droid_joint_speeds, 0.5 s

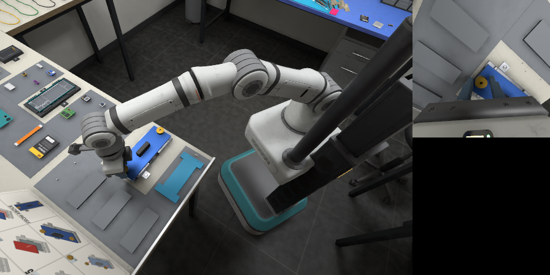R joints -84 58 49 0 73 -169, 130 721 40, 0 0 -100, 96 -28 0, 37. Torso joints 442. Base. Camera -217 654 700, 44 -30 -85, -46 -88 7

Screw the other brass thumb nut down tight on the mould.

[0.00, -0.01, 0.01, 0.00, -0.01, -0.01, 0.99, 0.000, 0.000, 0.000, 0.000]
